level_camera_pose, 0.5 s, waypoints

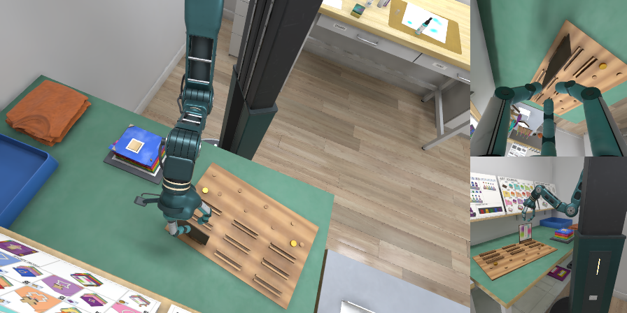R -15 662 126, 26 94 -22, 51 7 86, 28, tips 0 -22 152, 19 11 152, -19 11 152. Base. Camera 863, 14 89 44, 99 -15 0
R496665281526594478551507586028t500500500i500500500m500500500 B500500500

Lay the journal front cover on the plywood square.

R496672282527594478551506586028i501501500
